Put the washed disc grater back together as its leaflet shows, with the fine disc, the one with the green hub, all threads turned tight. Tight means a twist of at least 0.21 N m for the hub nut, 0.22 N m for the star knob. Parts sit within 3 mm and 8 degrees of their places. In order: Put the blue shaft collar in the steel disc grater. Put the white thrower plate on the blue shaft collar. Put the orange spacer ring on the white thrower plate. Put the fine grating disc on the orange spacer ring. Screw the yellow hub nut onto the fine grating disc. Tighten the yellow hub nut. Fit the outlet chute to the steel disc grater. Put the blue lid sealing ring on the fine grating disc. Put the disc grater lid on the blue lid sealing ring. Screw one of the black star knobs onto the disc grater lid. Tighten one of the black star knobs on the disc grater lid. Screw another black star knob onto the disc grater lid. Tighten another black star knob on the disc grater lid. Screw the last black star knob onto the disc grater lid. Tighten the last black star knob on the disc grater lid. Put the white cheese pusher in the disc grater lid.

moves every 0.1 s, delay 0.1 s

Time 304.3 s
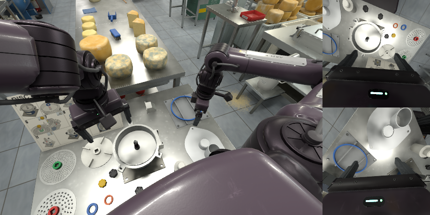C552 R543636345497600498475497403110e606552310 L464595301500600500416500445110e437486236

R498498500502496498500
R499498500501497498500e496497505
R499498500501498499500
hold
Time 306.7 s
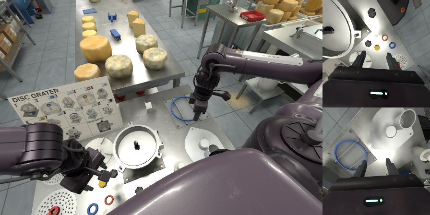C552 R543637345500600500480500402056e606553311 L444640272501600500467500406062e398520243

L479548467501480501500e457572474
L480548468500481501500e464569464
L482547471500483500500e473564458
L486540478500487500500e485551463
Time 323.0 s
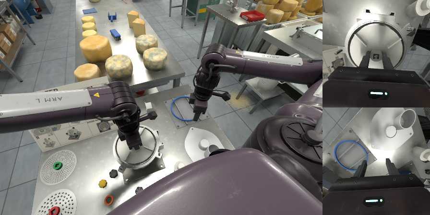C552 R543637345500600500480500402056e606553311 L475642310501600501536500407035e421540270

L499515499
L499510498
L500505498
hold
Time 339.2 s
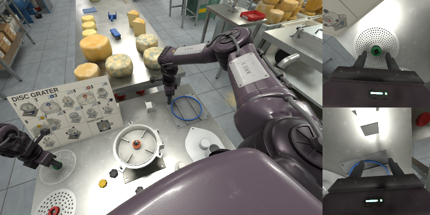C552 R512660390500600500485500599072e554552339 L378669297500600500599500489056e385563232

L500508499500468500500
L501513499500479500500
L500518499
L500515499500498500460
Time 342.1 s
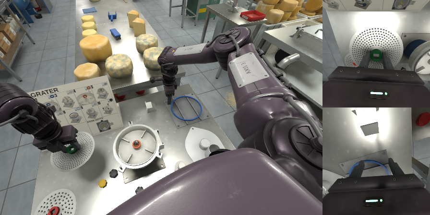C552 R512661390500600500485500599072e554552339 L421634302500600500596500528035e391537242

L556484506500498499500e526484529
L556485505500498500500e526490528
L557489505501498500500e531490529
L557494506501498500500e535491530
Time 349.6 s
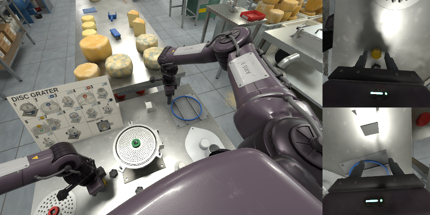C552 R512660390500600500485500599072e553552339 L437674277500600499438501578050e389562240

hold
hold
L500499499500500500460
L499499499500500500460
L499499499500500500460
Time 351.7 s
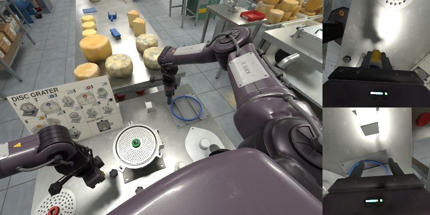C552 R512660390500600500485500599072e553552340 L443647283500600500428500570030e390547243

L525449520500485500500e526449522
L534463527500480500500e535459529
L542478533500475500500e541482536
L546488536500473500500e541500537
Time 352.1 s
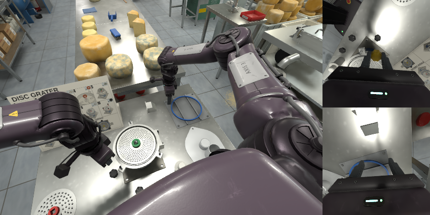C552 R512660390500600500485500599072e553552340 L454630292500600500415500552030e400532252

L544493536500474499500e542501532
L535497528501479499500e540496524
L525499519501485500500e529498516
L513499508501492500500
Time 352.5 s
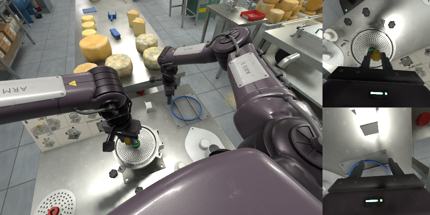C552 R512661390500600500485500599072e553552339 L474626308499600499401500515030e420530266

L503499501
R499499498
hold
hold
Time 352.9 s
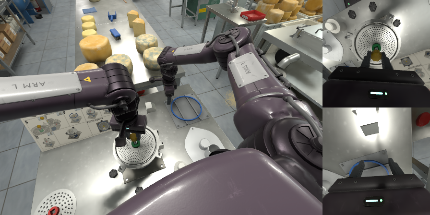C552 R512661390500600500485500599072e553552339 L476626310500600500401500511030e421530267

hold
L500507498
L499514497
L499514498
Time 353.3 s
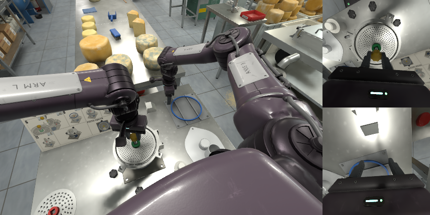C552 R512661390500600500485500599072e553552339 L476628310500600500401500511030e421532268

L499511498
L500509498
L500508498
L500505499
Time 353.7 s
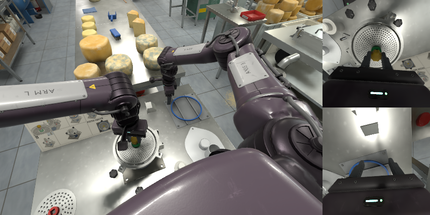C552 R512661390500600500485500599072e553552339 L476634309500600500401500511030e421535269

hold
hold
L500501499501523500500
L499501499501546500500e506487499
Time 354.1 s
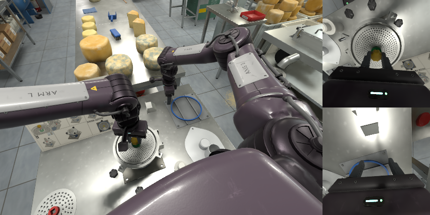C552 R512661390500600500485500599072e553553340 L476634309500600500401500515030e422534269

L499501500500555500500
L499501500500556500500e511483499
L500501500500556500500
L500501500500556500500
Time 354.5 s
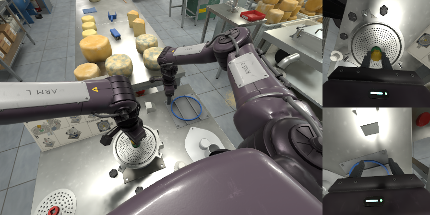C552 R512660390500600500485500599072e553552340 L475634310500600500443500582030e426526268

L500501499500556500500e513485499
L500501499500557500500
L500501499500557500500
L500501499500556500500e509493500
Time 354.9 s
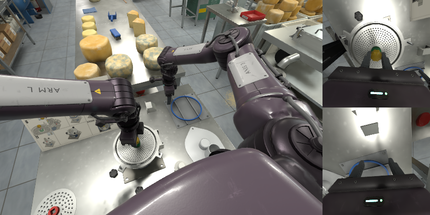C552 R512661390500600500485500599072e553553340 L475634310500600500523500597030e431520267

L500501499500556500500e503500501
L500501499500556500500e501504502
L500501499500556500500e502503502
L500501499500556500500e502502502
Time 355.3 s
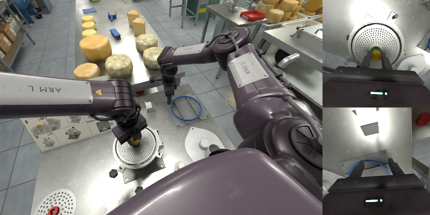C552 R512661390500600500485500599072e553552339 L475634310500600500588500548030e431519267

L500501499500556500500e501504502
L500501499500556500500e500504502
L500501499500556500500e503501501
L500501499500556500500e503501501
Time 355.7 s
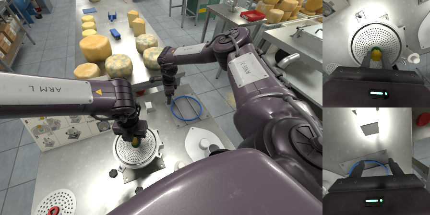C552 R512661390500600500485500599072e553553339 L476634310500600500594500467030e431519267

L500501499500556500500e502503502
L499501499500556500500e501502502
L499501499500556500500e502502502
L499501499501556500500e501504502
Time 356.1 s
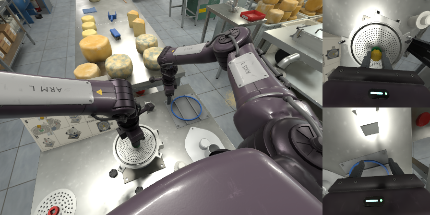C552 R512661390500600500485500599072e552552340 L476634310500600500539500408030e432519267

L499501499501556500500e499503501
L499501499500556500500e503501501
L499501499501557500500
L499501499501553500512
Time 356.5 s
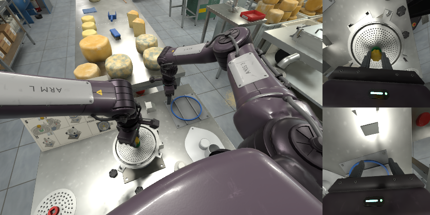C552 R511660390500600500485500599072e553552340 L476634310500600500457500410030e433517267

L499501499500533500500
hold
L499501499501502500500
hold
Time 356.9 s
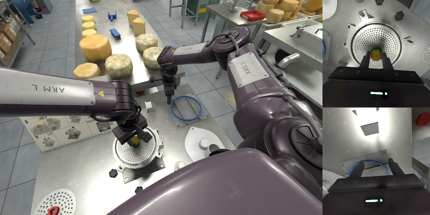C552 R512660390500600500485500599072e552552339 L475634310500600500426500433042e435515266

L500499498
hold
hold
hold
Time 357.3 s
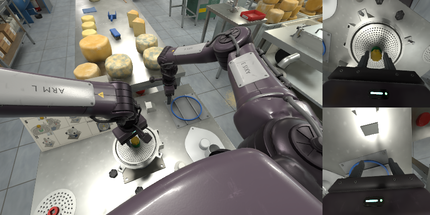C552 R512660390500600500485500599072e553552339 L476634309500600500425500433042e435515266

hold
L500499499500477500500
L500499499500453500500
L499500499500445500500
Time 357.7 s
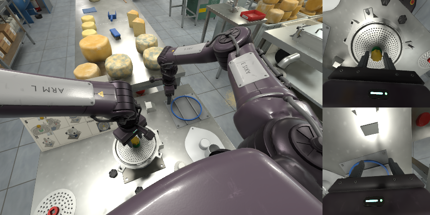C552 R511660390500600500485500599072e553552339 L476634310500600500452500412042e432518267

L499500499500444500500
L500499499500444500500
L500499499500445500500
L500500498500445500500
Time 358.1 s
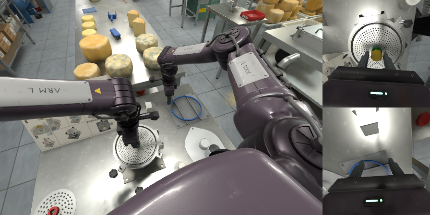C552 R512660390500600500485500599072e553552339 L476634310500600500534500406042e426526268

L499500498500444500500
L499499499501444500500
L499499499501444500500
L500499498500445500500e496514502
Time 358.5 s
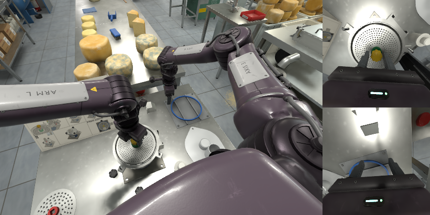C552 R512660390500600500485500599072e553552339 L475634310500600500593500464042e421534268

L500499498500445500500
L500500499500444500500e501506502
L500500498500444500500e501502501
L499499498500444500500e502500501
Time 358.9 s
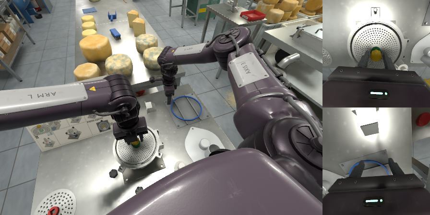C552 R512661390500600500485500599072e553552339 L475635310500600500589500545042e420537269

L499499498500444500500e501502501
L499499499500445500500e502501501
L500500498500445500500e502500501
L500499498500444500500e502501501
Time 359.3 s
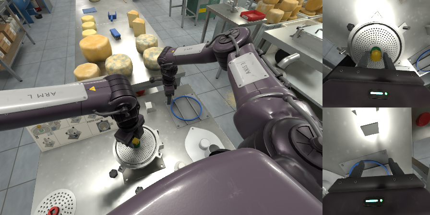C552 R512661390500600500485500599072e553552339 L475635310500600500526500597042e420537269

L500499498500444500500e503499501
L500500498500444500500e501503501
L500499498500444500500e501501501
L500499499500444500500e501502501
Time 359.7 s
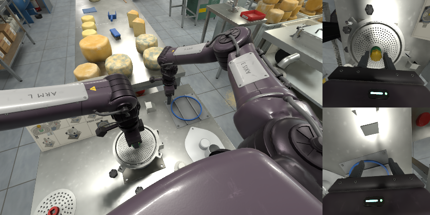C552 R512661390500600500485500599072e553552339 L475635309500600500444500583042e420537269

L500499499500445500500e502500501
L500500498500444500500e500505501
L500499499501448500460
L500500499501468500460
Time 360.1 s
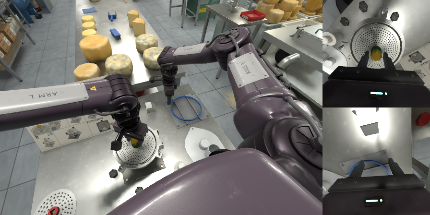C552 R512661390500600500485500599072e553552339 L475635310500600500401500516042e420540269

L499500498500489500460
L499499498500498500500
L500499498500500500468
hold
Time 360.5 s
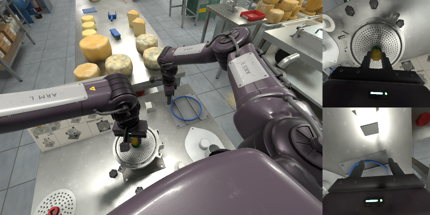C552 R512661390500600500485500599072e553552339 L475635310500600500400500506030e419541269

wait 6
L499499498
hold
hold
L499499498500523500500
L499499498500547500500e506485500
L499499498500555500500
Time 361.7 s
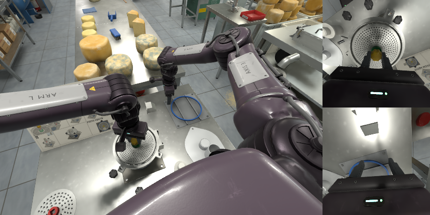C552 R512661390500600500485500599072e553552339 L475635310500600500408500539030e420538269

L498499498500556500500
L498499498500557500500e508483499
L498499498500557500500
L498499498500556500500
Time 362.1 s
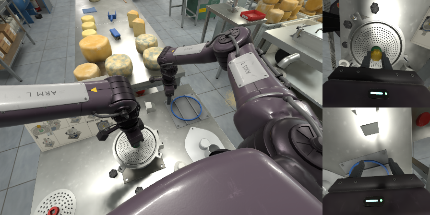C552 R511660390500600500485500599072e552552339 L475635309500600500468500595030e423530268

L498499498500556500500e513482499
L498499498500556501500
L498499498500556501500
L498499499500557500500e515483498
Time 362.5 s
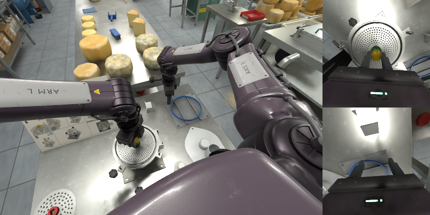C552 R511660390500600500485500599072e552552339 L475635309500600500549500587030e428523267

L498499499500557500500e513488499
L498499499501556501500e508494500
L498499499501556500500e503499501
L498499499500556500500e501501501
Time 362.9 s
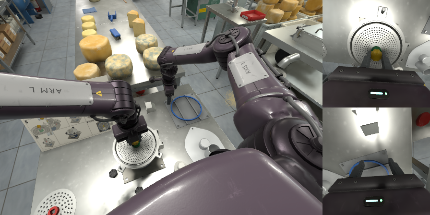C552 R511661390500600500485500599072e552552339 L475635309500600500598500520030e431519267

L498499499501556500500e502501501
L499499499501557500500e501502501
L499499499500557500500e500503501
L499499499500556500500e499503501
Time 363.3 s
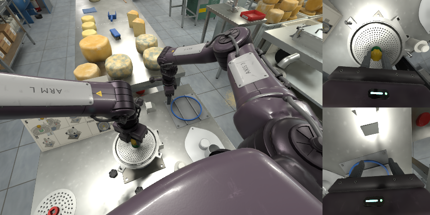C552 R511660390500600500485500599072e552552339 L475635309500600499580500440030e431519267

L499499499501555500500e501501501
L499499499500556500500e502499501
L499499499500556500500e501501501
L499499499500556500500e501501501
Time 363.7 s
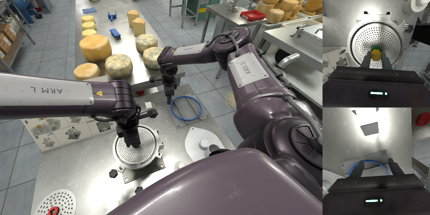C552 R511661390500600500485500599072e552552339 L475635309500600500508500400030e431520267

L499499498500556500500e503499500
L499499498500556500500
L499499498500552500512
L499499498500533500500
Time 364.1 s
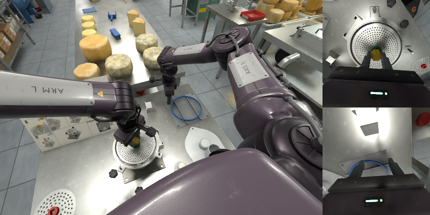C552 R511660390500600500485500599072e553552339 L475635309500600500432500426030e435516266

hold
hold
hold
hold
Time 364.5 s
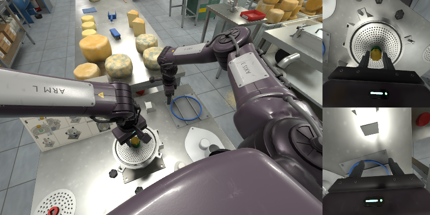C552 R512660390500600500485500599072e553552339 L475635309500600500425500434042e436515266

hold
hold
hold
hold
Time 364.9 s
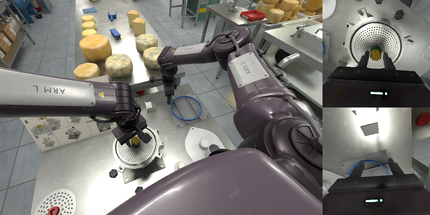C552 R512660390500600500485500599072e553552339 L475635309500600500425500433042e436515266

hold
L500499498500477500500
L500499498500453500500
L499499499500445500500
L499500499501445500500
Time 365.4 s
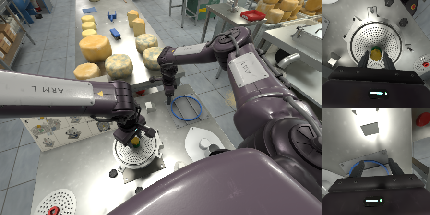C552 R512660390500600500485500599072e553552339 L475635309500600499462499408042e431520267

L500500498501444500500
L500499498500444500500
L500499499500445500500
L500499499500444500500
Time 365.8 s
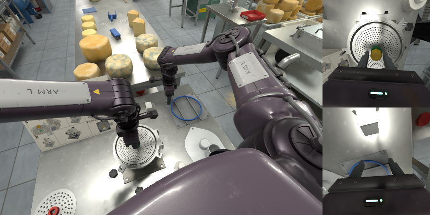C552 R512660390500600500485500599072e553552339 L475635309500600500544500410042e425528268

L500499498500444500500
L500500498500444500500
L500500498500445500500e495516502
L499499499500445500500
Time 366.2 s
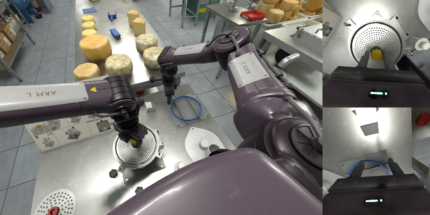C552 R512660390500600500485500599072e553552339 L475635309500600500596500474042e421536268

L500499499500444501500e499506501
L500500498500444501500e503503502
L500499498501445500500e503499501
L500499498501444500500e500500500
